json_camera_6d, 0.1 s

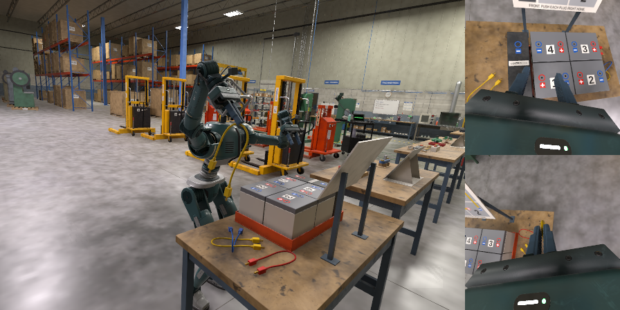R 22 -113 846, 51 85 -16, -51 15 -85, 6. L 383 -75 1558, 27 87 -42, -88 5 -47, 50. Base. Camera 665, 7 -97 -22
{"right": {"position": [0.022, -0.113, 0.846], "rotation": [0.694, -0.513, -0.506, -0.508, 0.149, -0.848], "gripper": 0.006}, "left": {"position": [0.383, -0.075, 1.558], "rotation": [0.384, -0.496, -0.779, -0.882, 0.050, -0.468], "gripper": 0.050}, "base": [0.000, 0.000, 0.000]}

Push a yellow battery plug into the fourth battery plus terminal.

{"right": {"position": [0.056, -0.121, 0.861], "rotation": [0.713, -0.519, -0.472, -0.463, 0.158, -0.872], "gripper": 0.000}, "left": {"position": [0.383, -0.075, 1.558], "rotation": [0.385, -0.495, -0.779, -0.882, 0.052, -0.468], "gripper": 0.050}, "base": [0.000, 0.000, 0.000]}
